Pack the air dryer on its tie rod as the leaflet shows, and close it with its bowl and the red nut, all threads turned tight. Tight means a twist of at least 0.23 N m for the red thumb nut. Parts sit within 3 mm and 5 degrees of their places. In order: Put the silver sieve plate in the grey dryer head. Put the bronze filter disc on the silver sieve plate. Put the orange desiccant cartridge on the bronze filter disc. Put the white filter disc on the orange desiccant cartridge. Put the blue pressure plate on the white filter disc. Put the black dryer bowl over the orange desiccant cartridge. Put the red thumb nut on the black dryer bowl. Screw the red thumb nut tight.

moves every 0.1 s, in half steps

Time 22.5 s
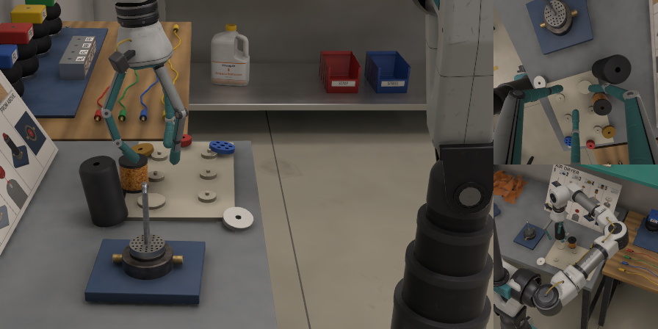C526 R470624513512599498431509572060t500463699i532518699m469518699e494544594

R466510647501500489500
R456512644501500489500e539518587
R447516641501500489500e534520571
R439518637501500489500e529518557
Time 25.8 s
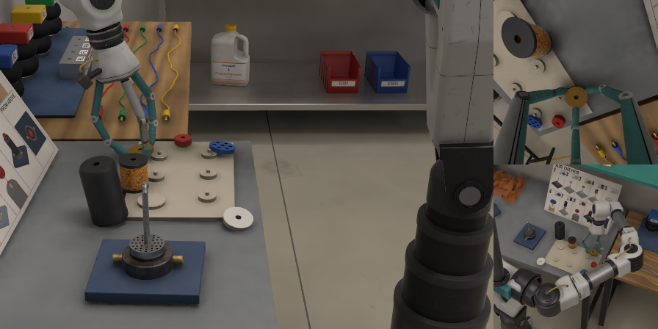C526 R456645557523597502451510587043t500473699i525514699m476514700e503556616

Rt500508497i487492495m514492495
Rt500509498i487493496m513493496
hold
R502494496
R501476498
R501452494499498502500
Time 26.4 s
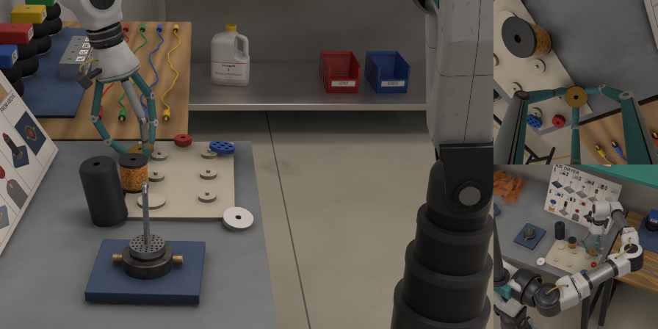C526 R456644557523597502451510587042t500473699i524514699m477513699e503556616

R503424477500496504500
R508406453498492508500
R517410417498490508500e488450474
R526426386497490510500
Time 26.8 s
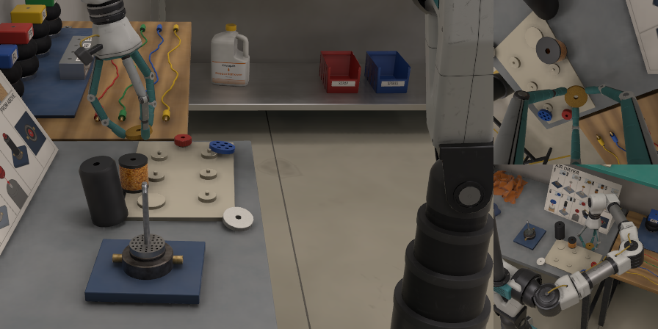C526 R457632550519598501448509585042t500473699i524514699m477513699e503550615

R530440365500490509500
R533448355499490511500
R532450353497488510500
R532450353497488510500
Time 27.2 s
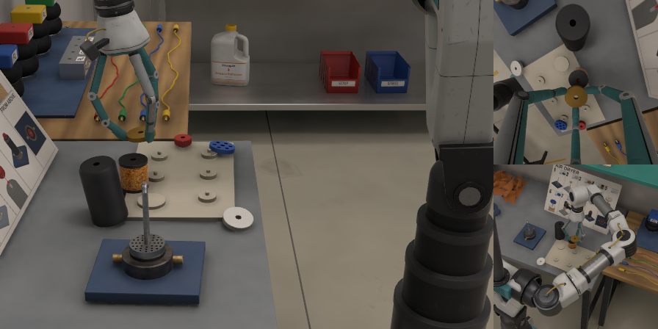C526 R461624529514599502443507582042t500473699i524514699m477513699e498545605

R535450352497488510500
R535452352497490510500
R535452352497490510500e474468397
R535452352497490510500e477466390
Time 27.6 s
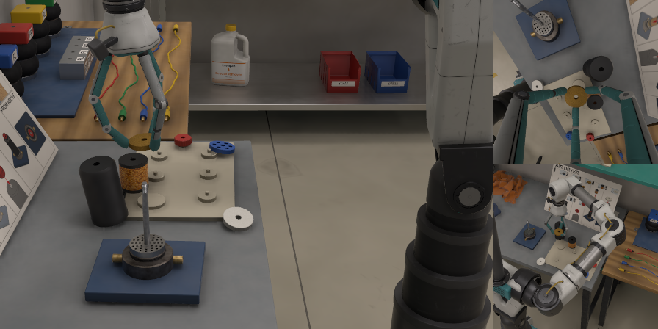C526 R466617506509600501438504578042t500473699i524514699m477513699e493540590

R535452352497490510500
R534452353497490510500
R532454357497490510500
R530456365497490510500
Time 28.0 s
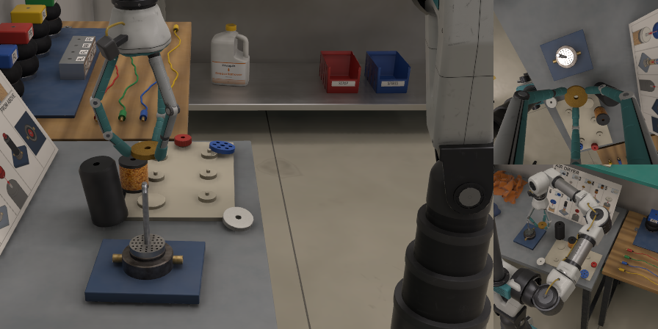C526 R470610484504600501433502575042t500473699i524514699m477513699e491535572

R527464388498492508500
R520472416499494506500
R513482448498496504500
hold
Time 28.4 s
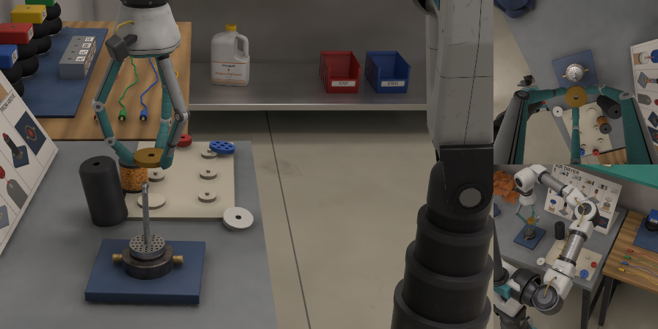C526 R473606472501600500431500572042t500473699i524514699m477513699e491532559

hold
hold
hold
R500502482
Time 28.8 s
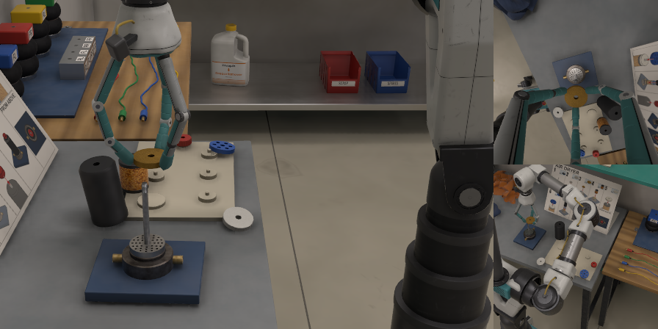C526 R473606471500600500431501572042t500473699i524514699m477513699e491532559

R495506466502500501500
R492512458
R493516461
R496518473
